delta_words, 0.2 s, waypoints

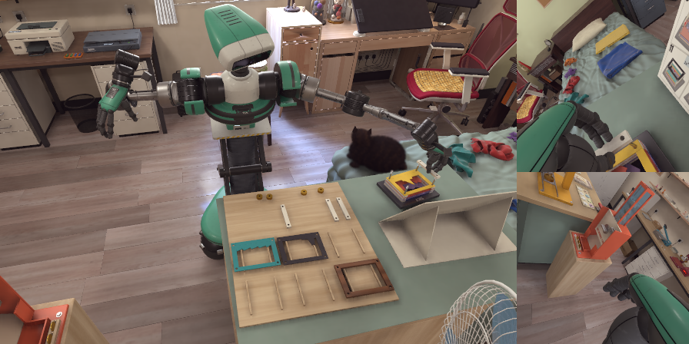R -471 616 940, 0 100 0, -50 0 -86, 96, tips 15 -12 123, 21 106 124, 4 106 125, -13 107 122, -28 104 102. L 674 816 943, 1 100 0, -94 1 -34, 12, tips 15 -34 124, 24 -60 125, 6 -60 125, -10 -43 56, -22 -41 51. Base. Camera 925, 0 66 75, 100 0 0

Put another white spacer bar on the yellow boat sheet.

R right 0t500500500 L down 4 tipaway 0 close 12t501490497i499504499m500505498r500500500l501500500
